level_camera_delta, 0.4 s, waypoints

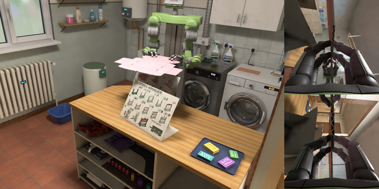R 126 547 1931, 24 -7 -97, 5 -99 9, 0, tips 19 -6 146, 18 6 146, -18 6 145, -18 -7 145. L 264 546 1846, -94 -8 -32, 6 -99 9, 0, tips 18 6 146, 18 -7 146, -18 -6 146, -18 6 146. Base. Camera 1739, 2 43 90, 100 -4 0

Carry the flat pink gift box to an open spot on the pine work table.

R503501498500500501500t500522487i500468479m500469480r500531480 L505501498500500501501t500478487i500532479m500531480r500468479 B498472517
